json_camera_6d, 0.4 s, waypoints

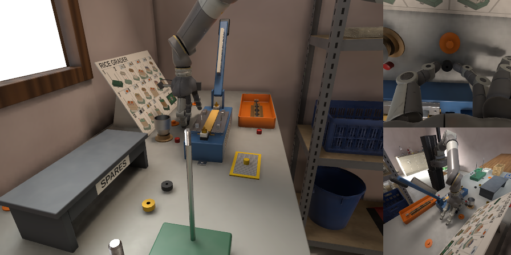R -23 -30 925, 4 92 39, 24 -39 89, 28, tips 0 -28 175, 30 122 159, 0 24 177, -30 124 157. Base. Camera 356, -4 -92 -39
{"arm": {"position": [-0.023, -0.030, 0.925], "rotation": [-0.971, -0.061, 0.232, 0.237, -0.387, 0.891], "gripper": 0.028, "thumb": [0.000, -0.028, 0.175], "index": [0.030, 0.122, 0.159], "middle": [0.000, 0.024, 0.177], "ring": [-0.030, 0.124, 0.157]}, "base": [0.000, 0.000, 0.000]}

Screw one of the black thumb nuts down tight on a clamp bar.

{"arm": {"position": [-0.023, -0.030, 0.925], "rotation": [-0.971, -0.061, 0.231, 0.237, -0.387, 0.891], "gripper": 0.023, "thumb": [0.000, -0.025, 0.174], "index": [0.030, 0.125, 0.157], "middle": [0.000, 0.018, 0.176], "ring": [-0.030, 0.125, 0.157]}, "base": [0.000, 0.000, 0.000]}
